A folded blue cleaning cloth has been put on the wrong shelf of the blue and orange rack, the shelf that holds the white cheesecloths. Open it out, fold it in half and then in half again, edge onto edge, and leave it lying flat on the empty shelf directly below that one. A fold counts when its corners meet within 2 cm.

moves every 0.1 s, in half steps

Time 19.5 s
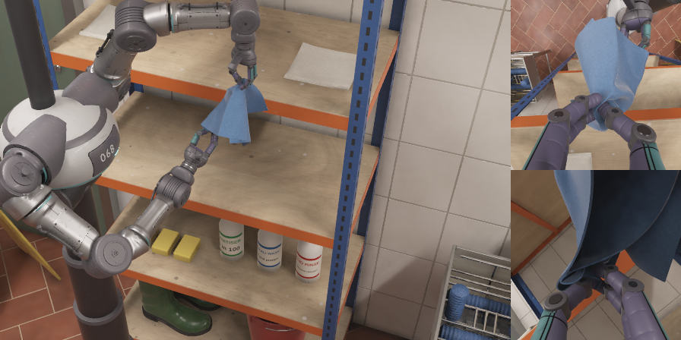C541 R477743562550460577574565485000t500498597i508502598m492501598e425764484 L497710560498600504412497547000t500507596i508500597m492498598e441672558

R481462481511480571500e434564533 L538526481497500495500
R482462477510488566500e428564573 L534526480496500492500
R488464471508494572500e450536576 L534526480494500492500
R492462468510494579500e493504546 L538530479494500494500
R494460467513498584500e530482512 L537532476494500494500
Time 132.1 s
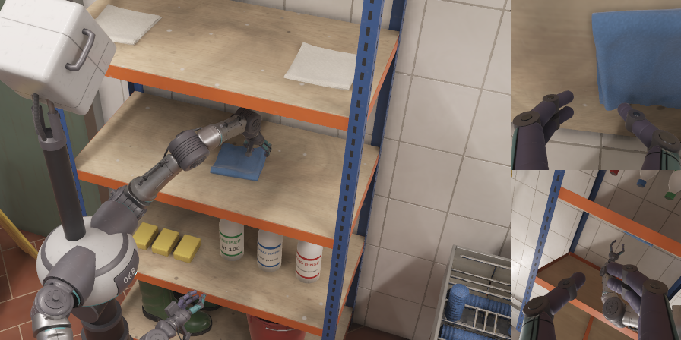C541 R467841518558500581429548551017t500485596i508514596m492514596e405839442 L507826643521592532409507540037t500524596i508476597m492476597e460781590

hold
hold
L493514534499494504500
L489528566497486510500
L488532580496484511500
L488532576496486511500
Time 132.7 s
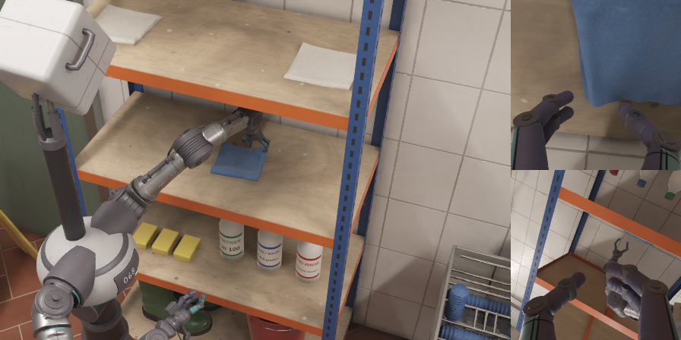C541 R467841518558500581429548551017t500485596i508514596m492514596e405839442 L506831655514594532406502533037t500524596i508476597m492476597e463788600

L490536562495490509500
L495538547498492506500
L501536530499496502500
L502532513
L501526504
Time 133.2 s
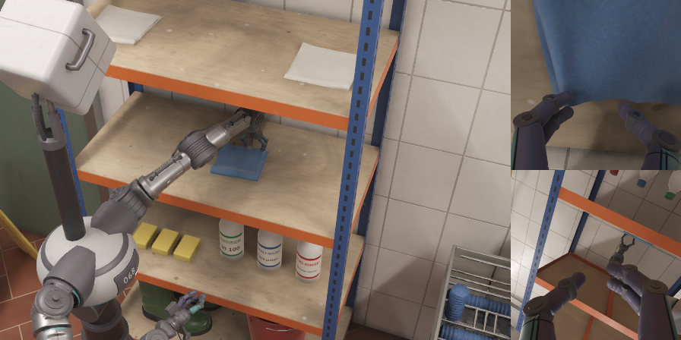C541 R467841518558500581429548551017t500485596i508514596m492514596e405839442 L505841666507595531404499527037t500524596i508476597m492476597e464800611

L500522500
L500512500
L500502500
L500490500
L498474499
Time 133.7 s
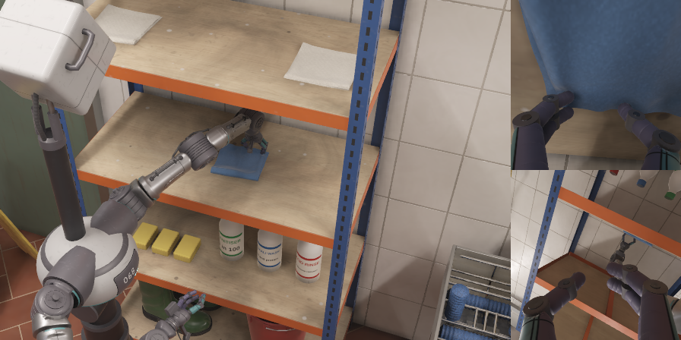C541 R467841518558500581429548551017t500485596i508514596m492514596e405839442 L505843666508595530404499527037t500524596i508476597m492476597e464800611

L497456491
L492444479
L488444454e499448445
L484452432e498438422
L482466425
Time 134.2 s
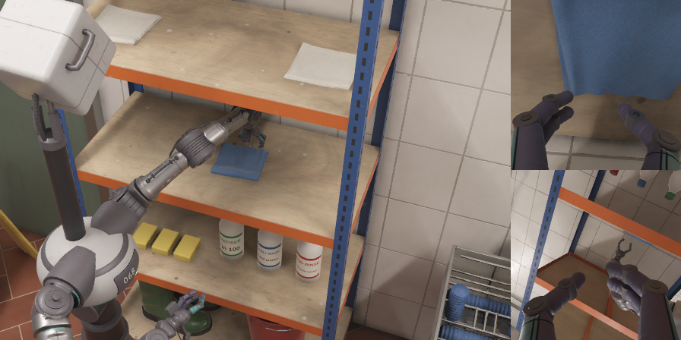C541 R467841518558500581429548551017t500485596i508514596m492514596e405839442 L502830657508595531404499527037t500524596i508476597m492476597e463789601

L484480434
L490492461
hold
hold
L500500500
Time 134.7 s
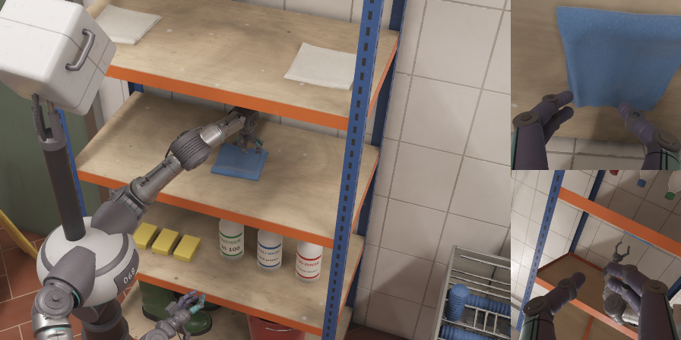C541 R467841518558500581429548551017t500485596i508514596m492514596e405839442 L500827648508595531404499527037t500524596i508476597m492476597e461783592

L499498491
L490488455501500498500
L477474417501500496500
L471468396502500494500
L472470392502502494500e456474397
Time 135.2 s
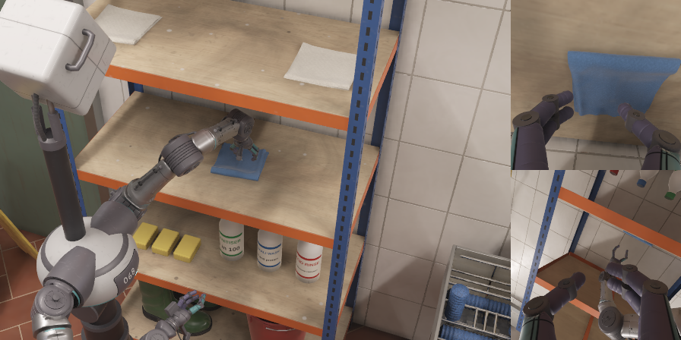C541 R467841518558500581429548551017t500485596i508514596m492514596e405839442 L496823632510594531404501527037t500524596i508476597m492476597e456777577

L476476393502502494500e455486401
L478480392502500494500e451496406
L486486388500500494500
L490492387500500494500e436496437
L492496388502500492500e418472480
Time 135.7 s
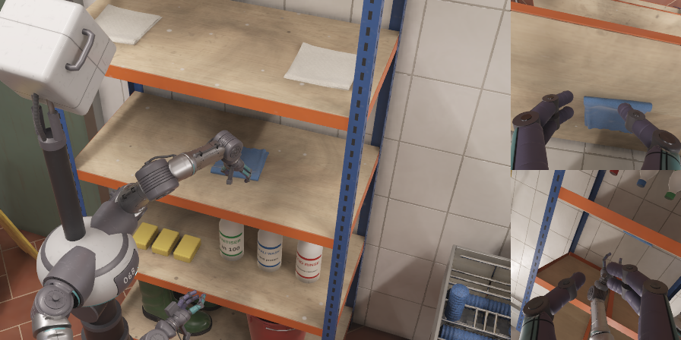C541 R467841518558500581429548551017t500485596i508514596m492514596e405839442 L492819602516593533404506528037t500524596i508476597m492476597e441775554

L494494395502502492500e420464506
L496492434502502494500e453480510
hold
hold
L500500500
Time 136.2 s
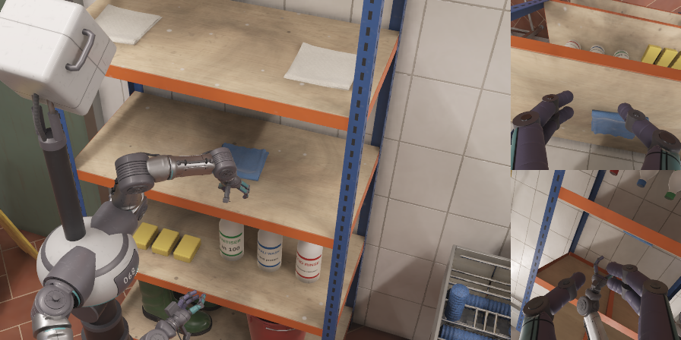C541 R467841518558500581429548551017t500485596i508514596m492514596e405839442 L491818588519592534405509529037t500524596i508476597m492476597e430770555

L500500500
hold
hold
hold
hold
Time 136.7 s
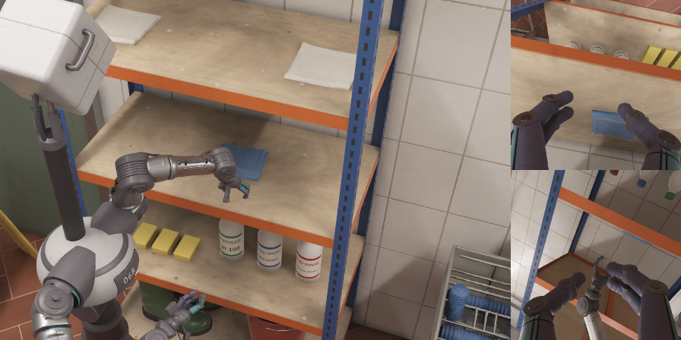C541 R467841518558500581429548551017t500485596i508514596m492514596e405839442 L491818588519592534405509529037t500524596i508476597m492476597e431770555

hold
hold
hold
hold
hold
